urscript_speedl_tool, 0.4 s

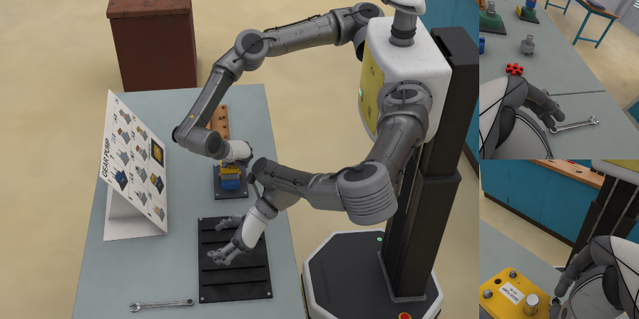R -50 1160 1293, -9 94 32, 95 -2 33, 3, tips 18 37 122, 20 64 124, 7 49 68, -11 46 61. L -97 1122 948, -78 59 23, 13 -21 97, 68, tips 12 -9 134, 26 -93 135, 7 -93 135, -11 -44 71. Base. Camera 1279, -2 66 75, 100 3 0

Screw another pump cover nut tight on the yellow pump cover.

speedl(in_tool([0.002, 0.004, 0.004, 0.76, 0.04, -2.07]), a=5) # right
rq_move(239) # right
set_thumb([0.002, -0.004, 0.000]) # right
set_index([0.000, 0.000, 0.000]) # right
set_middle([-0.002, -0.001, 0.021]) # right
set_ring([0.000, -0.006, 0.018]) # right
speedl(in_tool([0.000, 0.002, 0.000, 0.00, 0.00, 0.00]), a=5) # left
rq_move(88) # left
set_thumb([0.000, 0.000, 0.000]) # left
set_index([0.000, 0.000, 0.000]) # left
set_middle([0.000, 0.000, 0.000]) # left
set_ring([0.000, 0.000, 0.000]) # left
set_base([0.000, 0.000, 0.000])
